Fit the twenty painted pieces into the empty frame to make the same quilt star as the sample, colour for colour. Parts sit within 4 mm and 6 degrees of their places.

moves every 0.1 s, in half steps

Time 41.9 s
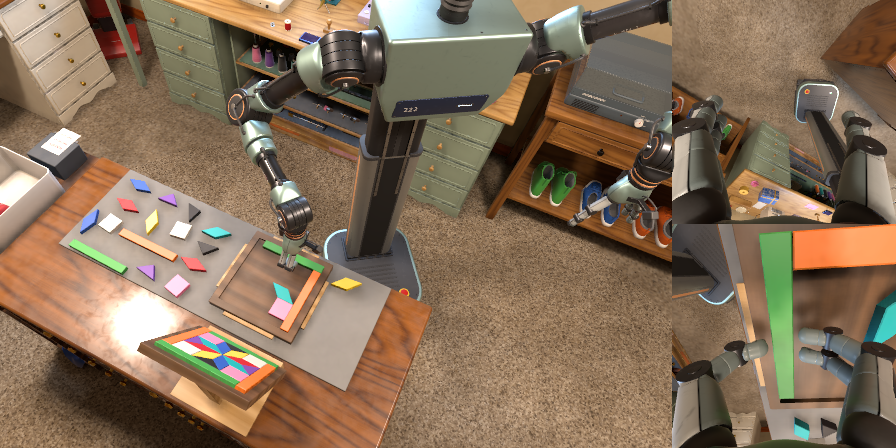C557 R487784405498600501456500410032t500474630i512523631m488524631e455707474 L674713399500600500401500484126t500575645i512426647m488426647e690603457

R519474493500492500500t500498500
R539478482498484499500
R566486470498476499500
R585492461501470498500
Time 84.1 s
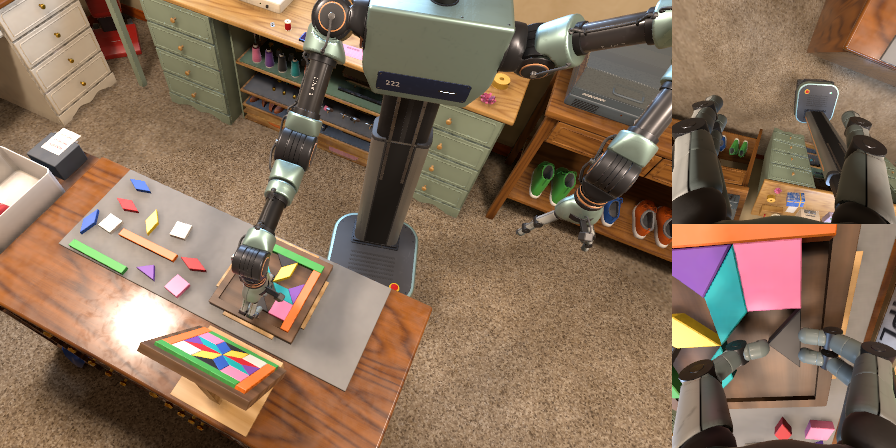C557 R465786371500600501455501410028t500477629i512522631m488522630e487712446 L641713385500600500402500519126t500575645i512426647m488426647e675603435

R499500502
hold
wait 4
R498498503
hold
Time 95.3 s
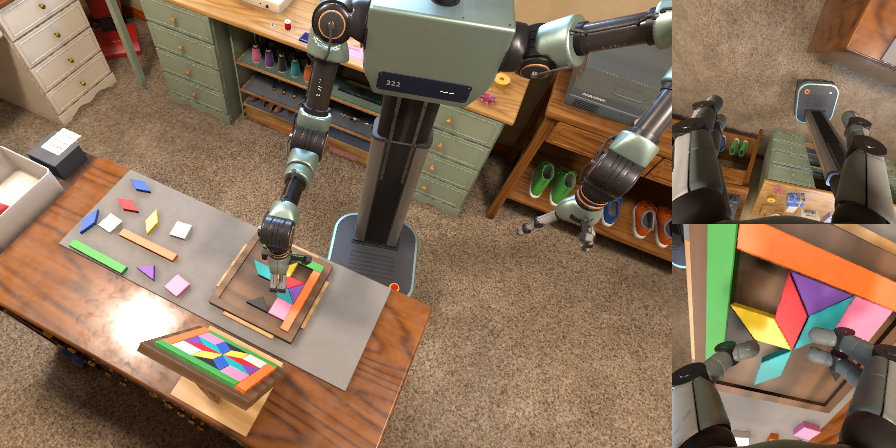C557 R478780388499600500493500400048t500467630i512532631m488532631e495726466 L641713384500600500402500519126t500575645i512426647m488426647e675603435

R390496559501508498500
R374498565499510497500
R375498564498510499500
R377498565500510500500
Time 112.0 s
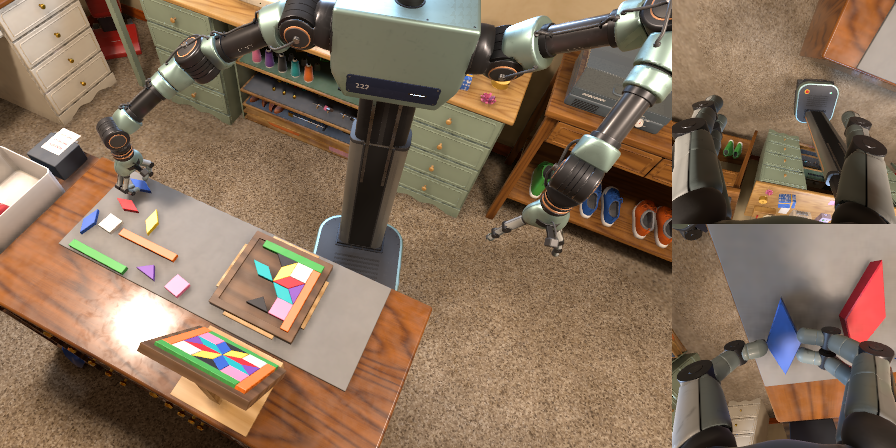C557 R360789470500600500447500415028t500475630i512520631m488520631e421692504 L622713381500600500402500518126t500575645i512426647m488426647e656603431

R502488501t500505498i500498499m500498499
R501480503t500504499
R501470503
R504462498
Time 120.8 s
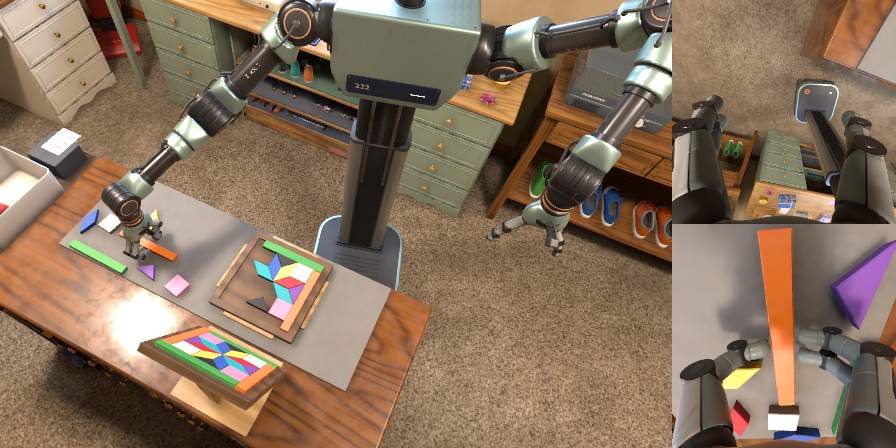C557 R379789414500600500456500410026t500478629i512521630m488521630e433704467 L622713381500600500402500518126t500575645i512426647m488426647e656603431

Rt500499500i500500501m500500501
Rt500502499i500498499m500498499
Rt500504500i500495500m500495500
hold
Rt500504500i500496500m500495500
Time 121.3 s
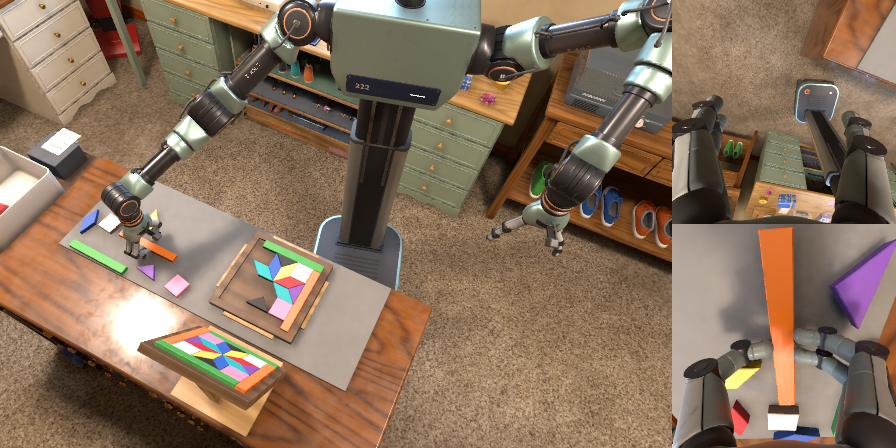C557 R379789414500600500456500410019t500481629i512517630m488517630e433704467 L622713381500600500402500518126t500575645i512426647m488426647e656603431

Rt500498500i500495500m500495500
Rt500499500i500499500m500499500
Rt500501499i500499499m500498499
Rt500503499i500499499
R502494504t500504499i500498499m500497499
R501484503
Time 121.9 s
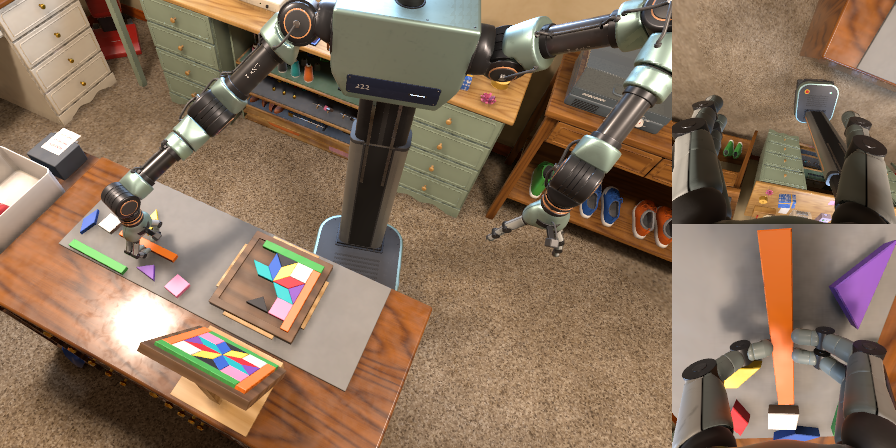C557 R379789414500600500456500410018t500481629i512515630m488515630e433704467 L622713380500600500402500518126t500575645i512426647m488426647e656603431

R501474503t500504498i500497499
R502466501t500505498i500496499m500496498
R514458500500508500500
R535454493500522500500
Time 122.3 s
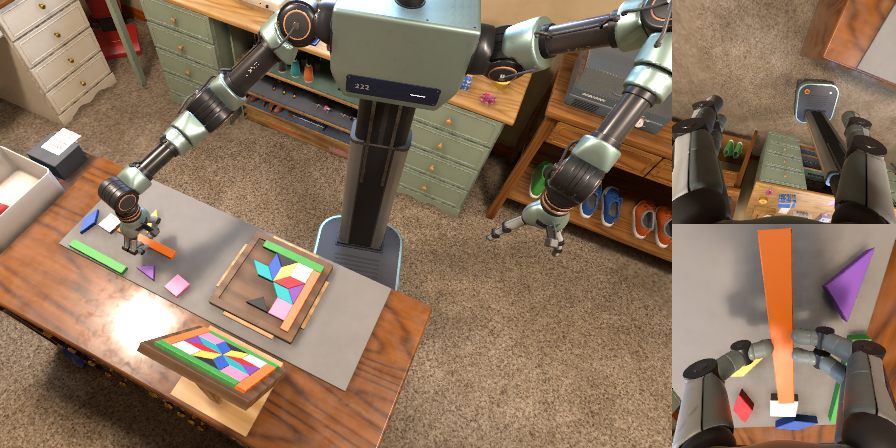C557 R380782414500600500454500411017t500481630i512515631m488515631e431704472 L622713381500600500402500518126t500575645i512426647m488426647e656603431

R564462488500540500500
R593476483500556500500
R613488478501568498500
R622494475501576498500
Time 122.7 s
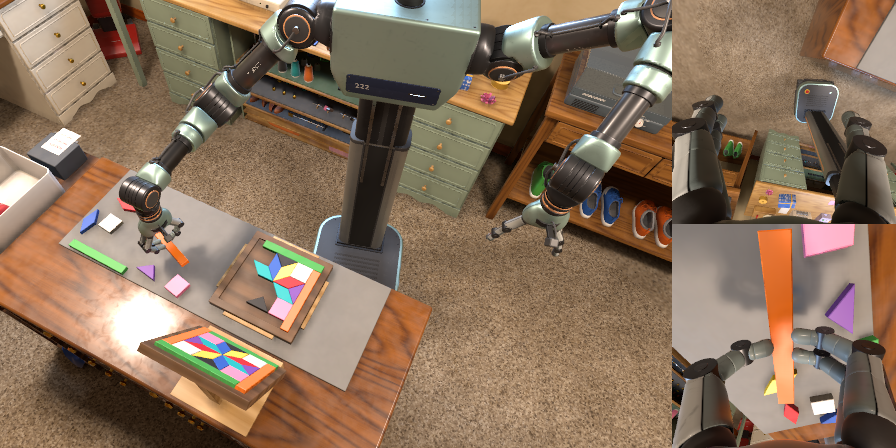C557 R395777411500600500428500430017t500481630i512515631m488515631e434710481 L622713381500600500402500518126t500575645i512426647m488426647e656603431

R623496473500580500500
R623498473500580500500
R624500476500580500500
R622500475500580500500
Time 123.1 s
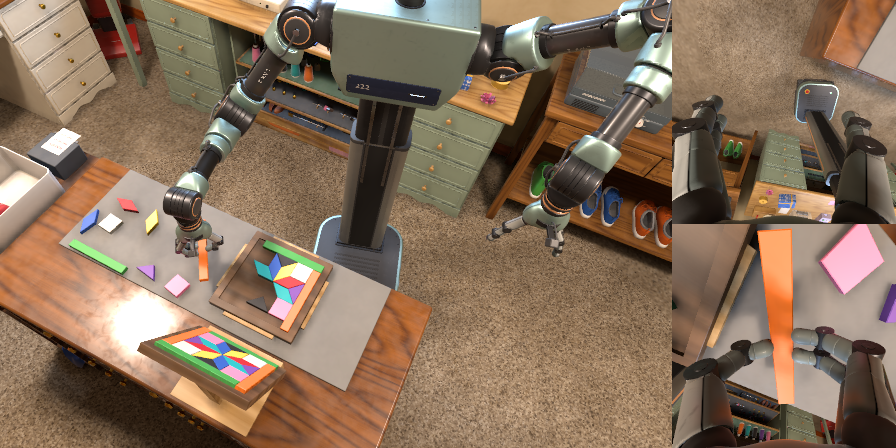C557 R425777404499600500401499489017t500481630i512515631m488515631e446720481 L622713380500600500402500518126t500575645i512426647m488426647e656603431

R619504475498576499500
R604508477498566499500
R581512484501552498500
R549508490501532498500
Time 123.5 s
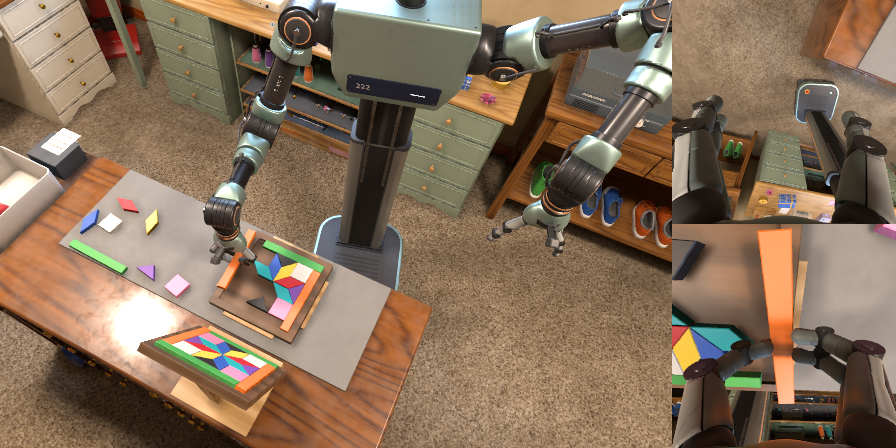C557 R446778399500600500406500534017t500481630i512515631m488515631e463727477 L622713380500600500402500519126t500575645i512426647m488426647e656603431

R523504498501516498500
R506502501
hold
hold
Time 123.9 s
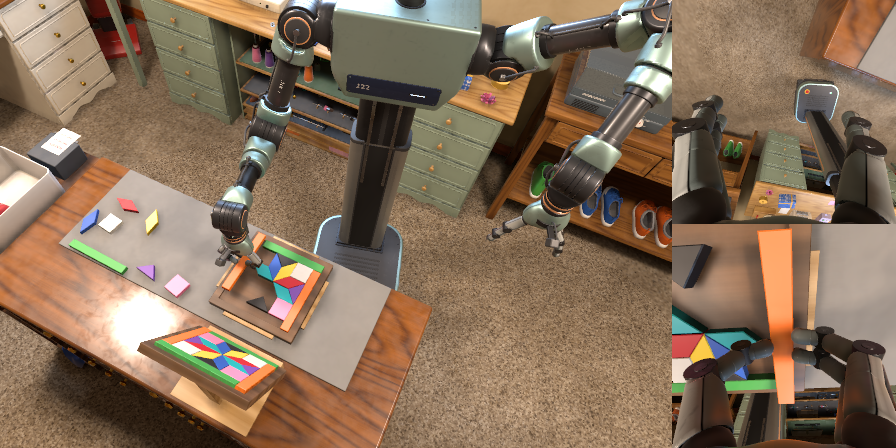C557 R450780398500600500410500544017t500481630i512515631m488515631e466728476 L622713380500600500402500519126t500575645i512426647m488426647e656603431

hold
R499506502
R499516502
R499518502
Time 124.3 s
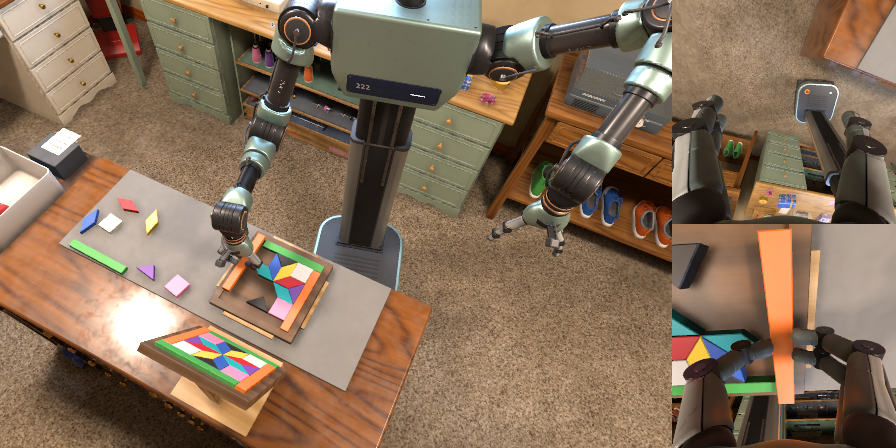C557 R450781398501600500410500544017t500481630i512515631m488515631e466728476 L622713381500600500402500518126t500575645i512426647m488426647e656603431

R499516502
R501514503499500502500
R501514503
hold
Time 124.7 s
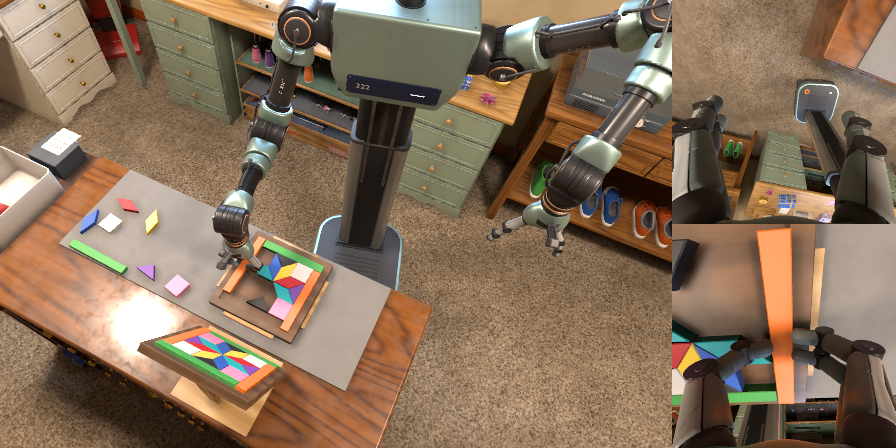C557 R450785398500600500410500544017t500481630i512515631m488515631e467729476 L622713381500600500402500518126t500575645i512426647m488426647e656603431

hold
hold
R499500502t500503498i500498499m500498499
R499502502t500501500i500499500m500499500
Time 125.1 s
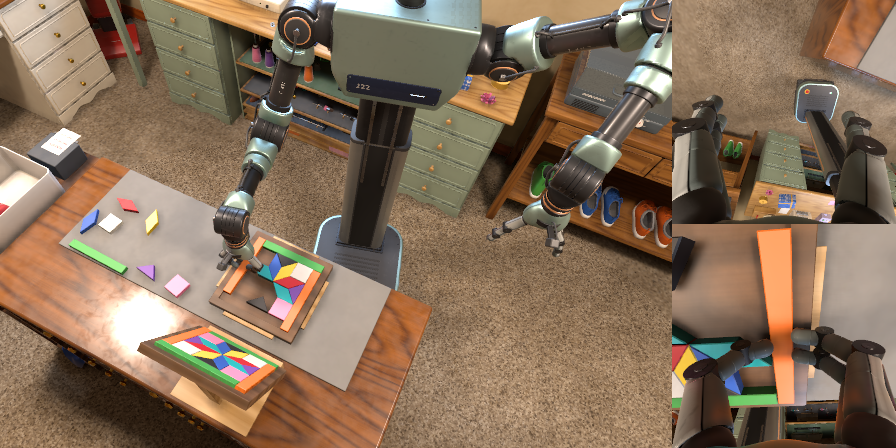C557 R450786398500600500410500544017t500481630i512515631m488515631e467729476 L622713380500600500402500518126t500575645i512426647m488426647e656603431

Rt500498500i500502500m500502500
Rt500497500i500503500m500503500
R499498502t500495500i500505500m500505500
R499494502t500492500i500509500m500509500
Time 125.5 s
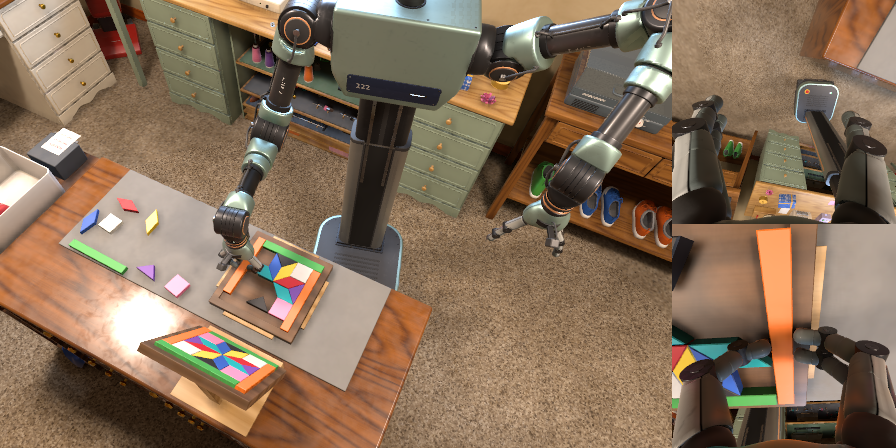C557 R450786398500600500410500544024t500477630i512518631m488518631e467729476 L622713380500600500402500518126t500575645i512426647m488426647e656603431

R501484503t500488501i500514500m500514500
R496474502i500512500
R477474495500502500500
R450478485500506500500t500498500
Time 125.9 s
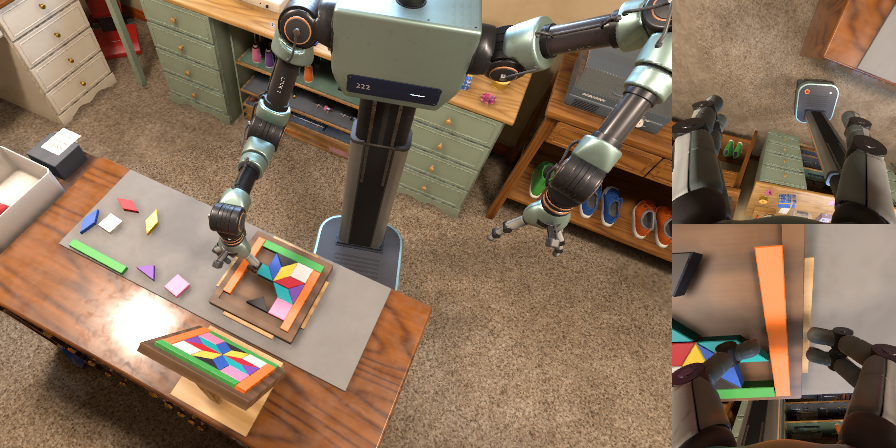C557 R448782397500600500410500544046t500467631i512530631m488530631e465728475 L622713381500600500402500518126t500575645i512426647m488426647e656603431

R415486473500512500500
R387492462500514500500t500501499
R373496458498516499500
R378500462498516499500
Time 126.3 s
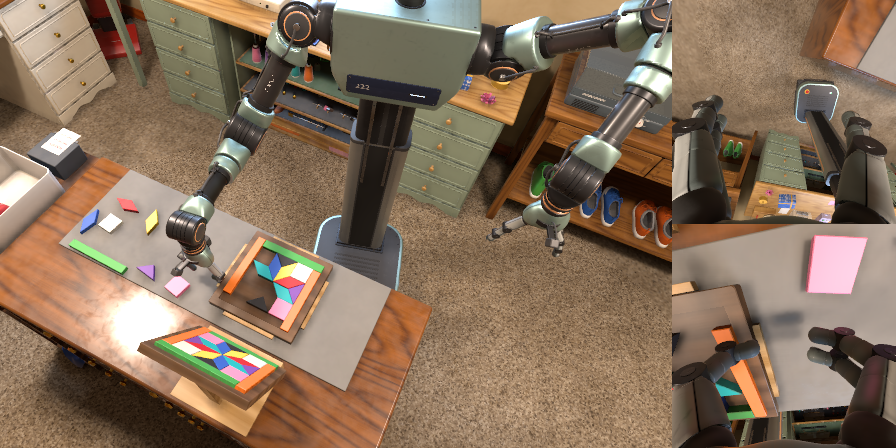C557 R422780388501600500416500554047t500467630i512532631m488531631e453719465 L622713380500600500402500518126t500575645i512426647m488426647e656603431

R397506469499514502500
R419512475499510502500
R444514484499508502500
R468510492
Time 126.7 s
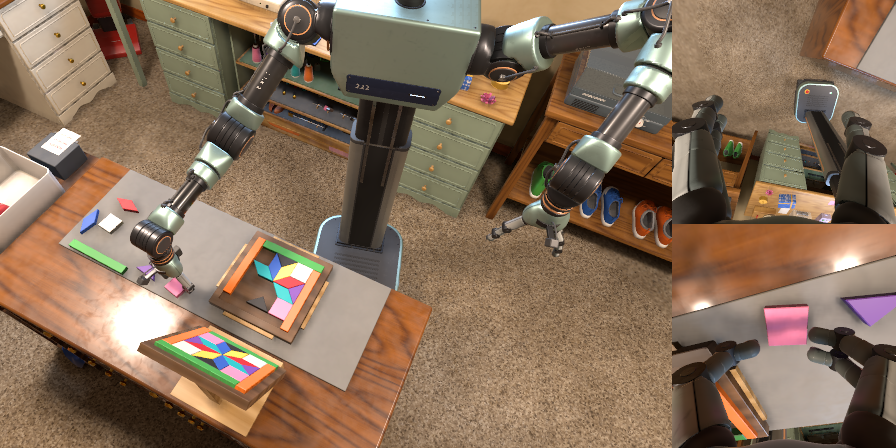C557 R406783383501600500421500561047t500467630i512532631m488531631e447707450 L622713380500600500402500518126t500575645i512426647m488426647e656603431

R485506498
R496500500499500502500
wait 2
R501498503
hold
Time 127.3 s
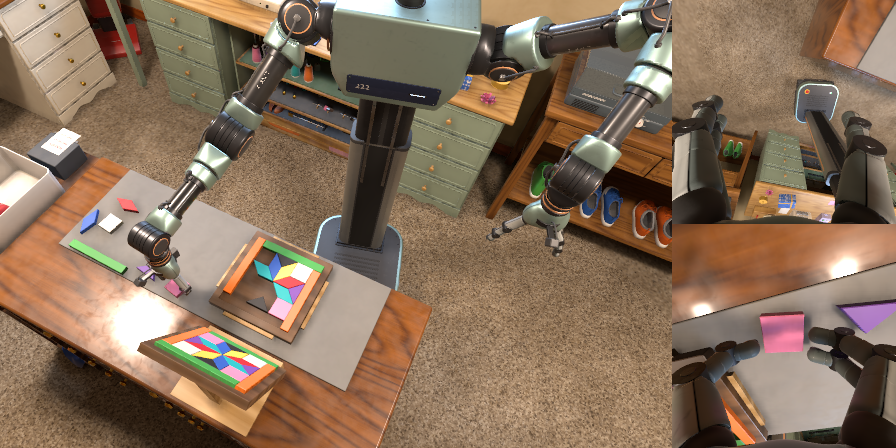C557 R405784383500600500421500561047t500467630i512532631m488531631e446704448 L622713381500600500402500518126t500575645i512426647m488426647e656603431

R501500503
R501508503
R501516503
R503518502
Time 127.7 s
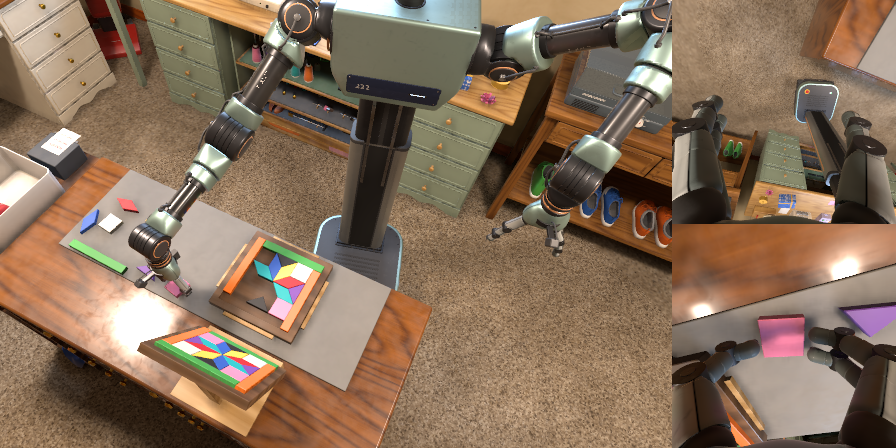C557 R405787383500600500421500561047t500467630i512532631m488531631e447703446 L622713381500600500402500518126t500575645i512426647m488426647e656603431

R503516502
R502510504
R501504503
hold
